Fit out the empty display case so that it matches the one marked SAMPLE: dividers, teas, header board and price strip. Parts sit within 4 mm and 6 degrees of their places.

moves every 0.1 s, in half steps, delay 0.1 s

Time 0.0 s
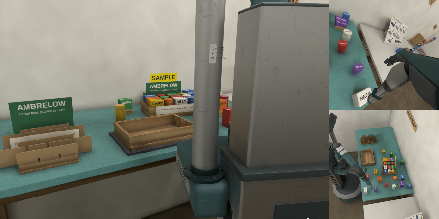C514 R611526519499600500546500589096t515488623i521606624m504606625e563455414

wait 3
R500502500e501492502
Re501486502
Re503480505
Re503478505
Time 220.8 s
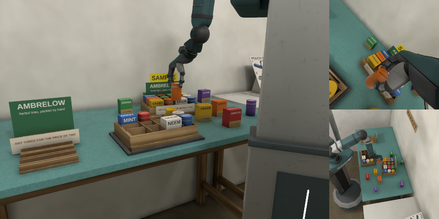C514 R509540517496600497438500579041t515517624i522573626m504573625e545401484

hold
R500500500498500500500
hold
R500498500
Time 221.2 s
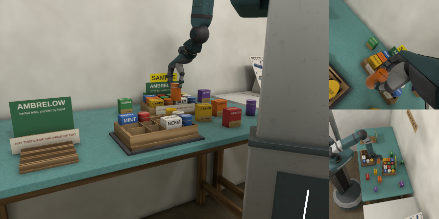C514 R509540517497600497438500578041t515517624i522573626m504573625e545401483

hold
hold
R500500500500500500500 B498500499
B491500497
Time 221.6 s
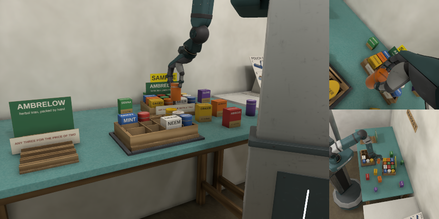C514 R509540517497600497438500578041t515517624i522572626m504573625e545401483

B481500495
B470500492
B460500488
B452501485
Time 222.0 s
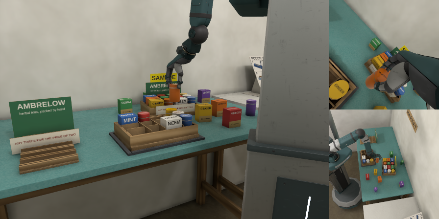C514 R507540509497600497439500579041t515517624i522573626m504573625e543401477

B445501484
B439501484
B434501484
B431501482
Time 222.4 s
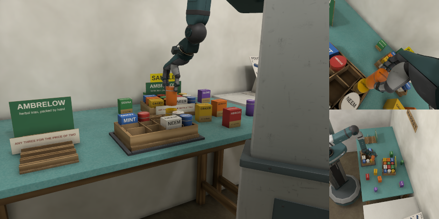C514 R503540491496600497443500582041t515517624i522573626m504573625e537401459

B429501482
B429501482
B431501482
B435501483
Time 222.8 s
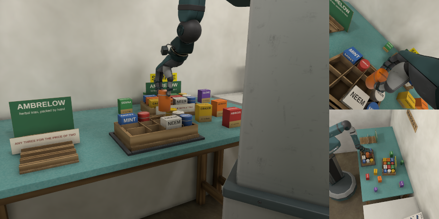C514 R496540468496600497447500585041t515517624i522572626m504573625e528401434

B439501485
B445501487
B453501488
B461501490
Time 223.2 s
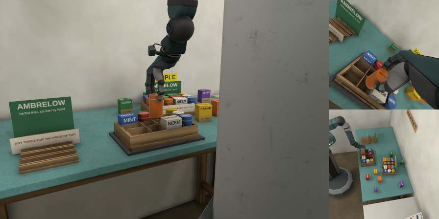C514 R489540449496600498451500587041t515517624i522572626m504573625e520401413

B470500493
B481500497
B491500498
hold
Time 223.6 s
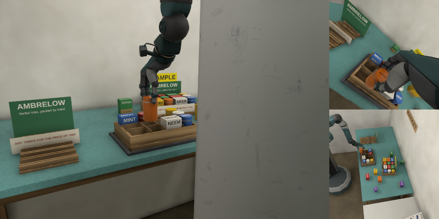C514 R485540441496600498453500588041t515517624i522572626m504573625e515401403

hold
hold
hold
hold
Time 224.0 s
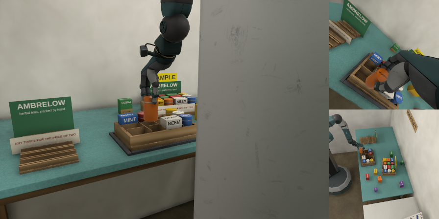C514 R486540441496600498453500588041t515517624i522572626m504573625e515401402

hold
hold
R505500513502500499500
R509500529504500499500
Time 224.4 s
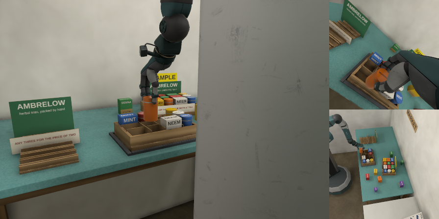C514 R486540441496600498453500588041t515517624i522572626m504573625e515401402

R514500542503500497500
R518502545503502497500
R512524530504500499500
R504548511
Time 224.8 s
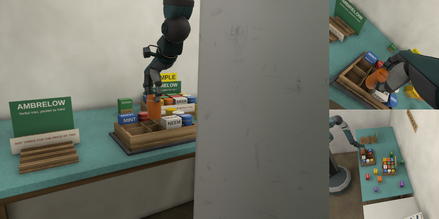C514 R488540450498600500453499588041t515517624i522572626m504573625e517403404

R503560501
R503560501
R502560499
R502556499
